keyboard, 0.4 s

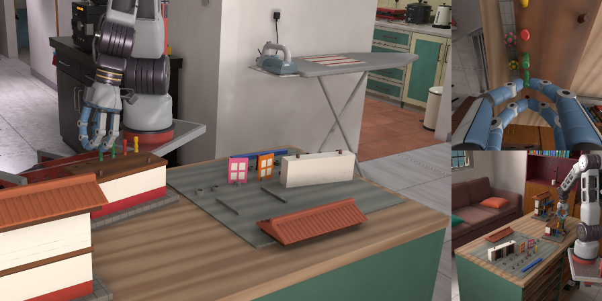R -291 446 1247, -19 97 -18, 70 1 -72, 5, tips 19 -11 146, 18 10 146, -18 7 144, -18 -5 144. Base. Camera 603, 2 34 94, 100 -5 0

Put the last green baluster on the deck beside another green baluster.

> r1 z3 thumb 0 -10 3 index 0 13 5 middle 0 7 3 ring 0 -8 3
